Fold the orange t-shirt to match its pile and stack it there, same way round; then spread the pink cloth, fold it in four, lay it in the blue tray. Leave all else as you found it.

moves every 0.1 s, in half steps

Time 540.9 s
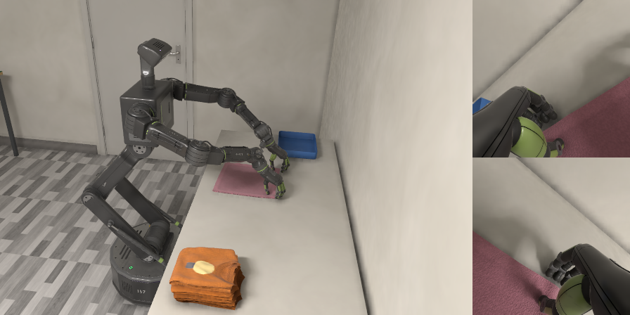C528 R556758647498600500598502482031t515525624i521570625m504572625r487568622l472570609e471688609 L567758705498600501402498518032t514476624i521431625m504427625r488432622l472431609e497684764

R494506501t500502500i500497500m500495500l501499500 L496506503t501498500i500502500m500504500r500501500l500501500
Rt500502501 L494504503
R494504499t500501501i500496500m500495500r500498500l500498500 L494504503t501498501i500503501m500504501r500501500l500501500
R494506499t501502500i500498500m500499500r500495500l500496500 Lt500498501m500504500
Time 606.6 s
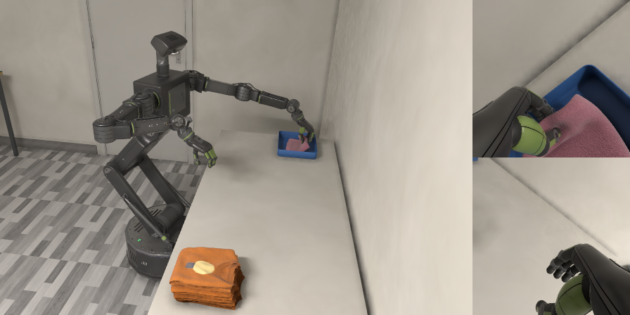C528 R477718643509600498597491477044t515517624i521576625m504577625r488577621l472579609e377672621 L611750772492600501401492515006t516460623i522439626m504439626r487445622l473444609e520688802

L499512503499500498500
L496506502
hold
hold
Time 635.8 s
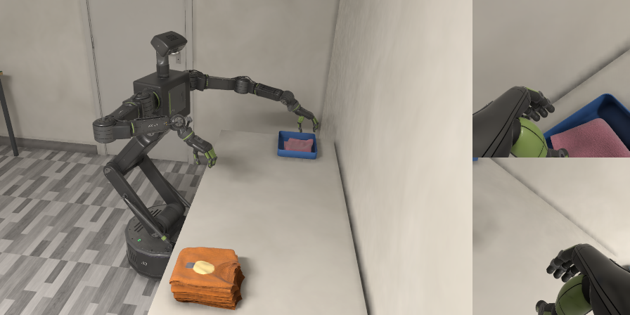C528 R477718643509600498597491477044t515517624i521576625m504577625r488577621l472579609e377672621 L612729772516599498402516513060t515490624i521416625m504416625r487415622l472413609e518683820

L453458499498500496500
L446462498498500496500e484484547
L445468498499500498500e484482542
L444472497499500498500
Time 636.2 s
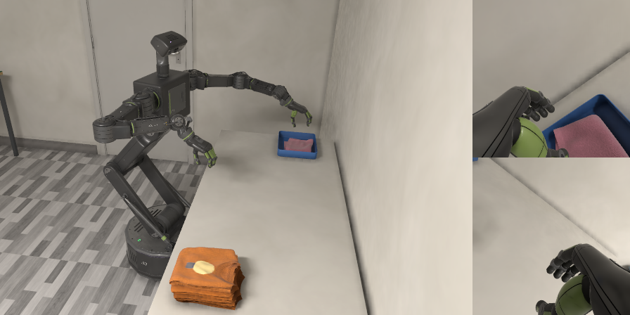C528 R477718643509600498597491477044t515517624i521576625m504577625r488577621l472579609e377672621 L602721771519598497403519512060t515490624i521416625m504416625r487415622l472413609e515680831

L444480497501500497500
L451484498
L470492500
L489496500498502501500
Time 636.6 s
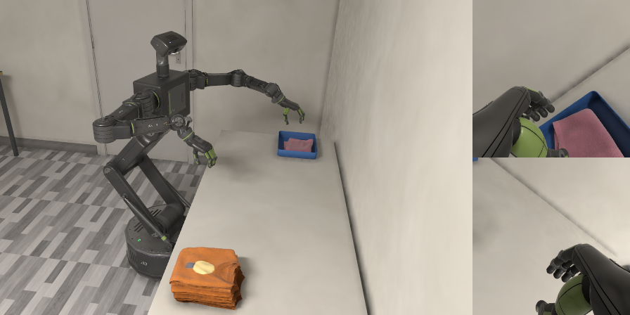C528 R477718643509600498597491477044t515517624i521576625m504577625r488577621l472579609e377672621 L592718771521598498403521512060t515490624i521416625m504416625r487415622l472413609e512679836

hold
L500498500500500500500
hold
hold
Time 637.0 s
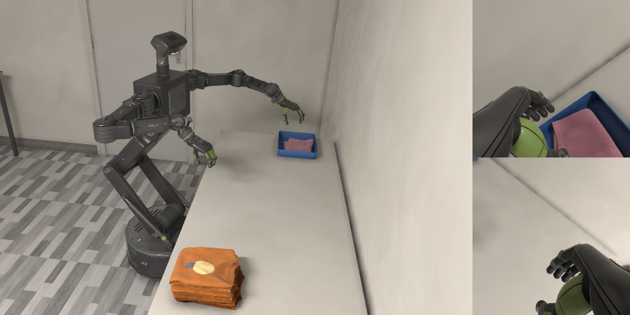C528 R477718643509600498597491477044t515517624i521576625m504577625r488577621l472579609e377672621 L592718770520598497403521513060t515490624i521416625m504416625r487415622l472413610e512679836

hold
Lt500503501i499497501m500505499r500501500
Lt500509501i497490501m500521490r501516495l501504500
Lt501516500i496485500m501534472r502538477l504531494
Lt501517498i496484498m502532457r502540458l507548473
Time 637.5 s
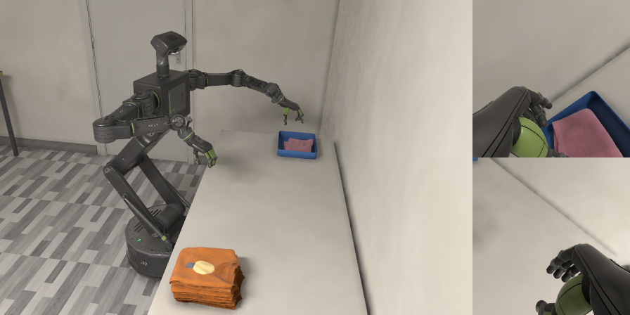C528 R477718643509600498597491477044t515517624i521576625m504577625r488577621l472579609e377672621 L592718770520598497403521513065t515503625i518402626m505446605r489445607l475435607e512679836

Lt500512497i497490497m501518466r501525456l505539455
Lt500506498r501508472l502515459
Li499497499m501502493r501501490
Lm501500495l501499495
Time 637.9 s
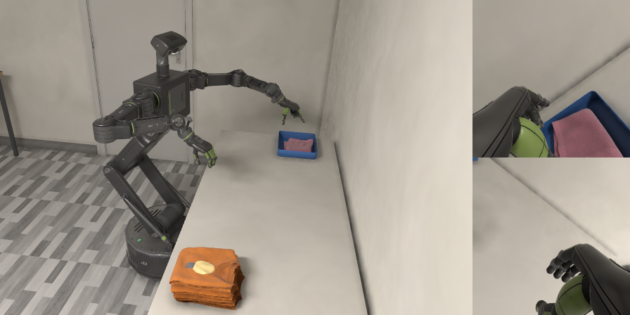C528 R477718643509600498597491477044t515517624i521576625m504577625r488577621l472579609e377672621 L592718770520598497403521513070t515512623i515397625m506457577r490461571l479461561e512679836

Lt500501500r500500498l501500498
Ll500500498
Lr500500498
Lr500500498
L498500505500498500500t500498501i500502501r500500498
L497504512501496502500
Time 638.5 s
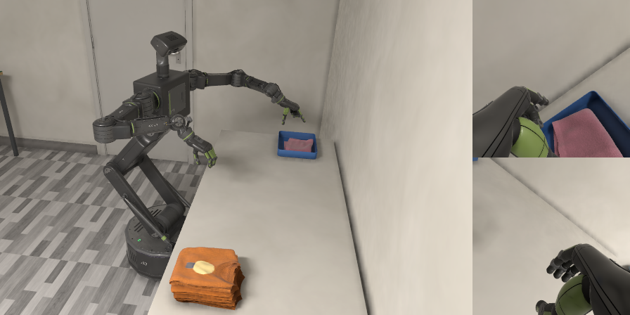C528 R477718643509600498597491477044t515517624i521576625m504577625r488577621l472579609e377672621 L592718771520598497403521512072t515512623i515395624m507456575r490461568l479461560e512679836

L497506517501496502500t500494502r500499498
L497508517501496502500t500488503i500507502m500500498r500499498l500499499
L497508519503494503500t500498500i500504501m500500499r500499499l501500500
L498510521503492503500t500494501i500511502m500500499r500500499l500500499
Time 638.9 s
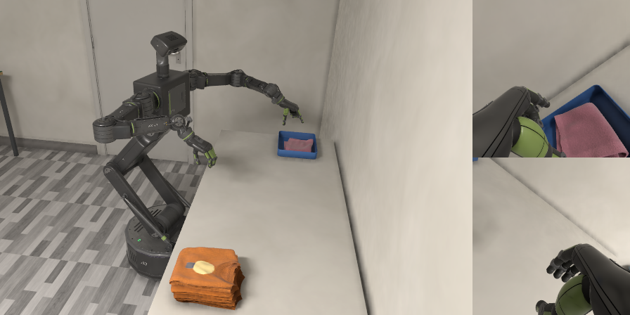C528 R477718643509600498597491477044t515517624i521576625m504577625r488577621l472579609e377672621 L591720774519598499402519509061t515504625i515400625m507456574r490460566l478461559e511679838

L498510521502492504500t500500499i500503500m500500501r500500501l500500501
L496512521502494504500t500497501i500503501r500500501
L496514521503494503500t500491501i500508501m500500498r500500498l500500498
L498516521503492503500t500498499i500501499m499500500r500500499l501500500
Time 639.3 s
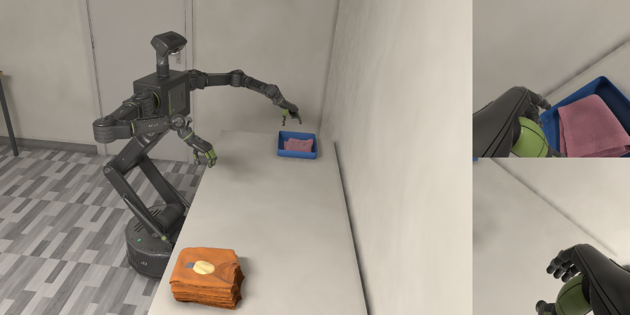C528 R477718643509600498597491477044t515517624i521576625m504577625r488577621l472579609e377672621 L591723779516599502401516504054t515500626i515407627m507456574r490460566l478461559e510680839

L498516521502492504500t500502499i500498499r500500501
L497516519502492504500t500497500i500502500m500501500r500499500l501500500
L498516521503490503500t500494499i500507499m500500501r500500501l500500501
L498518521503490503500t500498500i500502500m501500500r500500499
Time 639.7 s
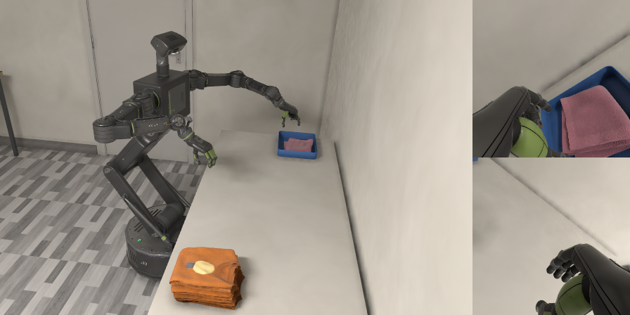C528 R477718643509600498597491477044t515517624i521576625m504577625r488577621l472579609e377672621 L591727783513599505401513498050t515498625i515410627m506457574r490459566l479461559e510681839

L499518518502492504500t500493500i500506500m500500498r500500498l500500498
L498518516502492504500t500498500i500503500m500500501r500500501l500500501
L498518514503492503500t500492499i500507499m500500501r500500501l500500501
L498520516503492503500t500493499i500506499l500500501
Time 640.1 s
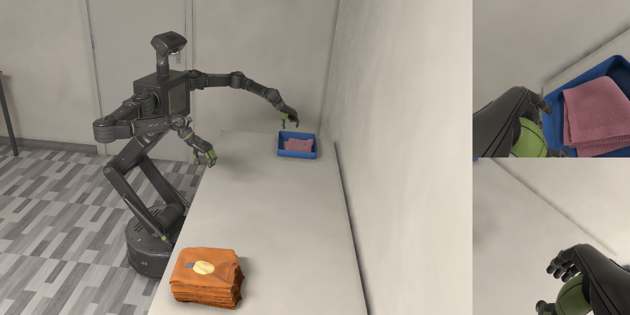C528 R477718643509600498597491477044t515517624i521576625m504577625r488577621l472579609e377672621 L591732787510599507401511492040t515492625i515416626m506457574r490460566l479461559e510682839

L499520513503492503500t500496500i500504500m500500499r500500499l500500499
L499520513503492503500t500498500i500504500m499500500r499500500l501500500
L499520512503492503500t500497500i500505500m500500501r500500501e507496490
L500520511502492504500m500500501r500500501e505498491
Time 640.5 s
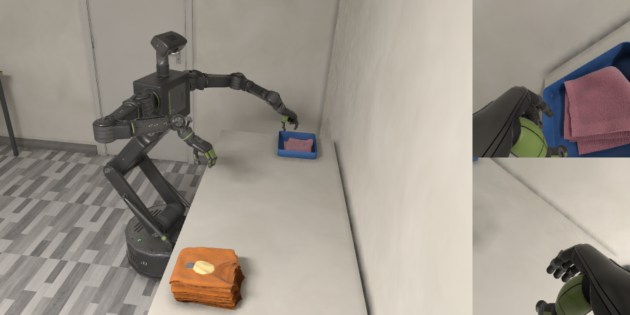C528 R477718643509600498597491477044t515517624i521576625m504577625r488577621l472579609e377672621 L591737790507599511401508485031t515486624i515423626m506457574r490460566l479461560e511683837

R498498501 L501518508502492504500t500496500i500505500
L500520509503494503500t500496500
L499518507503494503500t500496500i500504500
L499516507503494501500t500496500
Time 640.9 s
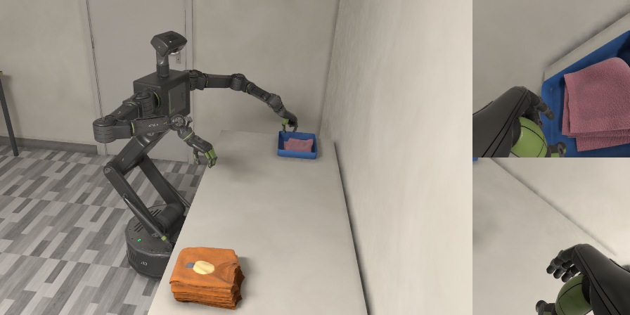C528 R477718643509600498597491477044t515517624i521576625m504577625r488577621l472579609e377671621 L591742792504599513402506480024t515481624i516428626m506457575r490460566l479461560e511684835

L500516504503494501500t500496500i500503500
L500516504501494502500t500498500i500503500
L500510504501496502500t500492498i500509498m500500498r500500498l500500498
Lt499498500i499500500m500500499r500500499l499500500
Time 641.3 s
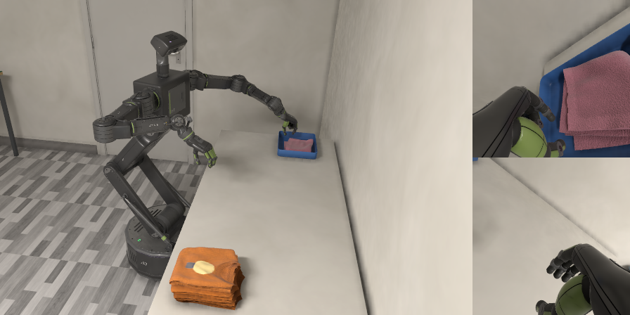C528 R477718643509600498597491477044t515517624i521576625m504577625r488577621l472579609e377671621 L591745793502599515403505476017t515476624i516433625m506457574r490460566l479461559e512686834

hold
Lt500502501m500500501r500500501l500500501
Li500499500
hold
Li500499500
L499502498
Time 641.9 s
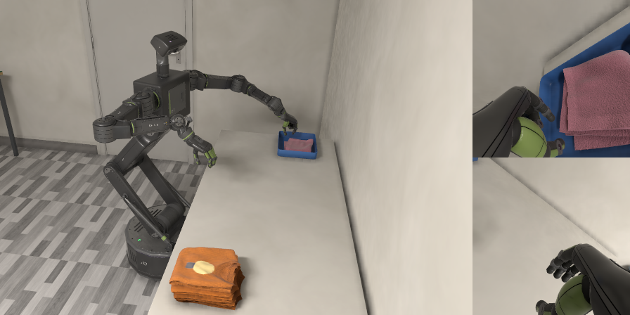C528 R477718643509600498597491477044t515517624i521576625m504577625r488577621l472579609e377671621 L591745793502599515403505476017t515476625i515431625m506457574r490460566l478461560e512686834

L501506497500498500500t500501500i500498500
L502508499500496500500
L502508499500494500500t500502500i500498500
L502510499500494500500t500502500
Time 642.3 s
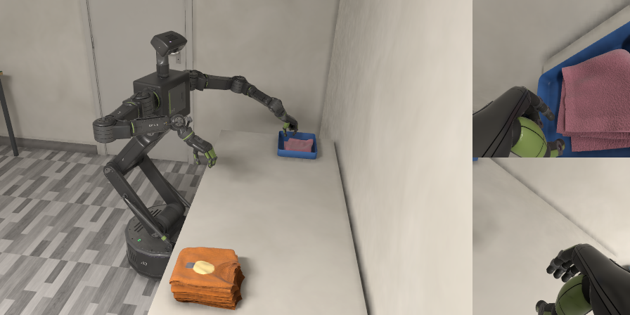C528 R477718643509600498597491477044t515517624i521576625m504577625r488577621l472579609e377671621 L592747793501599515403505474019t515477625i515429625m506457574r490460566l478461560e513687832

L502512499500496500500
L500512500
L498512501500498500500
L498512501
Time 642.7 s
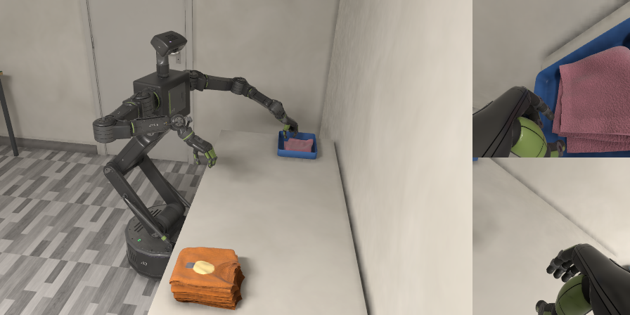C528 R477718643509600498597491477044t515517624i521576625m504577625r488577621l472579609e377671621 L592751792501599515404505472021t515478624i515428626m506457574r490460566l478461560e513688830

L498510501
L498510501
L498510501
L498508501
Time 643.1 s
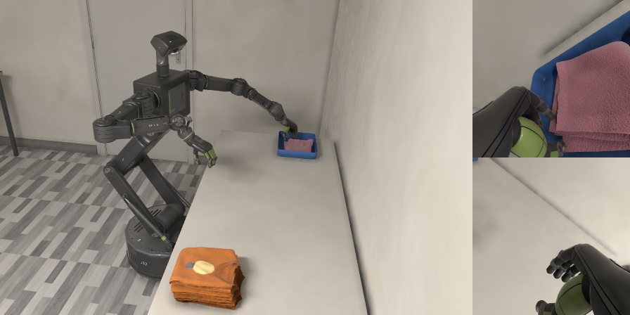C528 R477718643509600498597491477044t515517624i521576625m504577625r488577621l472579609e377671621 L592753792501599515404505471021t515478624i515428626m506457574r490460566l478461560e513689830

L498506501
L498504501
hold
hold
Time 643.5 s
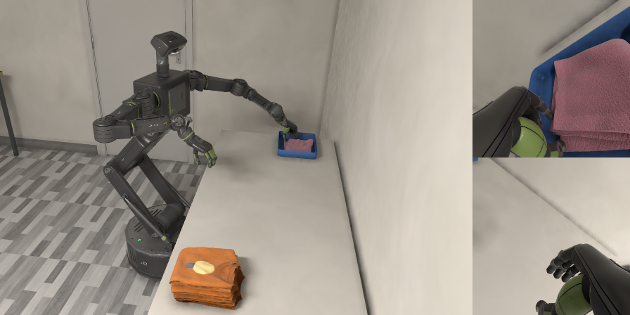C528 R477718643509600498597491477044t515517624i521576625m504577625r488577621l472579609e377671621 L592755792501599515404505471021t515478624i515428626m506457574r490460566l478461560e513690829

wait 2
L498500501
L498502501
L498504501
L500504500
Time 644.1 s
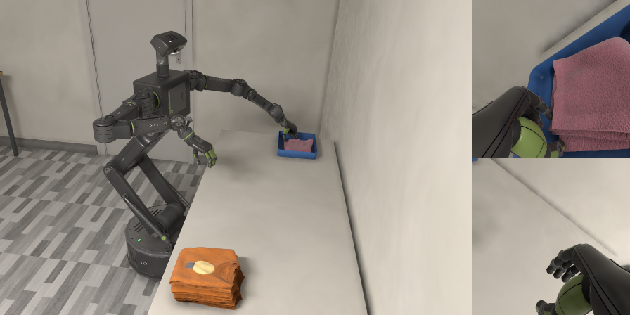C528 R477718643509600498597491477044t515517624i521576625m504577625r488577621l472579609e377671621 L592756792501599515404505471021t515478624i515428626m506457574r490460566l478461560e513690829

L498504501
L498502501
L499502503
Li499499500
L498504501t500501500
hold
Lt501501500
Li500499500
hold
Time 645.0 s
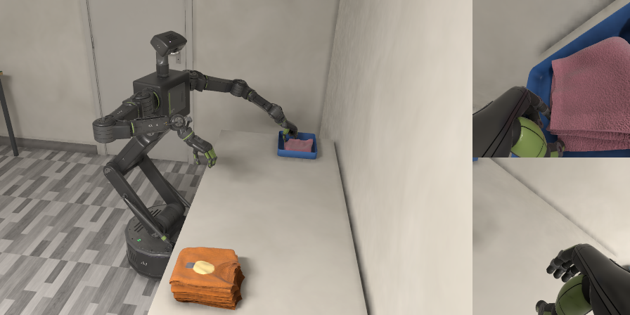C528 R477718643509600498597491477044t515517624i521576625m504577625r488577621l472579609e377671621 L592756792501599515404505471021t514478624i515428625m506457574r490460566l478461560e513691829

hold
Lt501497500i500503500
L496502502t501491499i501509499m500500498r500500498l500500498
Lt502484497i502515497m500500497r500500497l501500497
L495504502t502479494i503520494m500500497r500500497
L494504501t501485496i502515496m500500497r500500497l501499497
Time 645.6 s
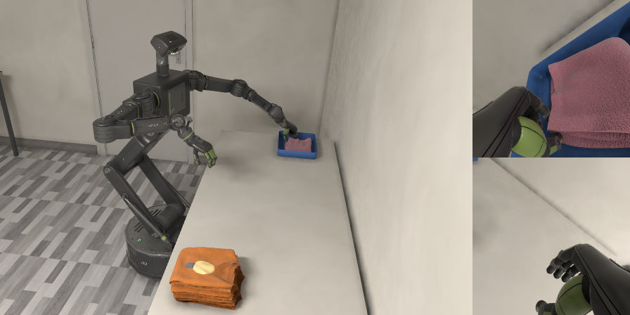C528 R477718643509600498597491477044t515517624i521576625m504577625r488577621l472579609e377671621 L592756792501599515404505471005t516467623i516438623m506457572r490460564l479461558e513691829

L494502501t500496499i500505499m500500497r500500497
Lt500499501i500501501m500500497r500500497l500500498
L494502501t500501501i500500501m500500497r500500497l500500498
L494504501t500501501i500499501r500500499
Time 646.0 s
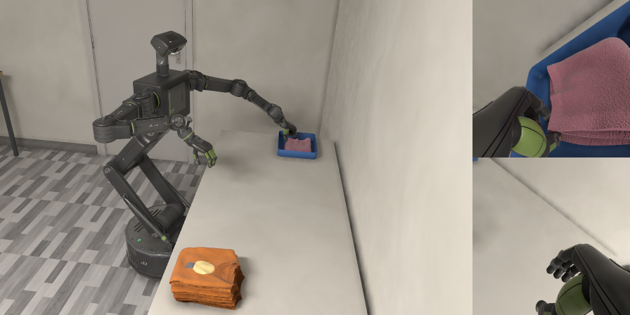C528 R477718643509600498597491477044t515517624i521576625m504577625r488577621l472579609e377671621 L591757792501599515404505471000t516464623i516442624m506457568r490460560l479460554e513691830

L494504501t499504501i499497501m500500502r500500502l500500502
Lt500506501i499495501m500502504l500500502
L494506501t500506501i499495501m500500507r500499505l500501505
Lt500504501
